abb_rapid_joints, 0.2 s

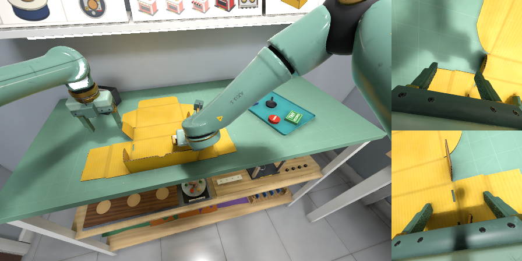R joints 128 9 -139 113 -141 59 -75, 540 -76 18, 58 0 -82, 1 -100 0, 110. L joints 105 30 -98 71 127 -103 74, 614 211 68, 1 0 -100, 4 -100 0, 80. Torso joints 253. Base. Head -11 46. Camera 180 -16 438, 68 -14 -72, -20 -98 0
T_ROB_R: MoveAbsJ [127.7,8.9,-138.6,113.1,-140.7,58.8,-75.0], vmax, fine, tool0;
T_ROB_R: g_MoveTo 109.7;
T_ROB_L: MoveAbsJ [105.2,30.3,-97.8,70.8,126.9,-102.8,74.2], vmax, fine, tool0;
T_ROB_L: g_MoveTo 79.8;
Set_torso [252.5];
Set_base [0.0,0.0,0.0];
Set_head [-11.4,45.8];

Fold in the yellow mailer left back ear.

T_ROB_R: MoveAbsJ [126.5,8.0,-139.2,113.1,-144.1,60.3,-72.4], vmax, fine, tool0;
T_ROB_R: g_MoveTo 109.8;
T_ROB_L: MoveAbsJ [105.2,26.3,-97.9,69.3,127.2,-102.8,76.3], vmax, fine, tool0;
T_ROB_L: g_MoveTo 80.0;
Set_torso [251.5];
Set_base [0.1,0.1,0.0];
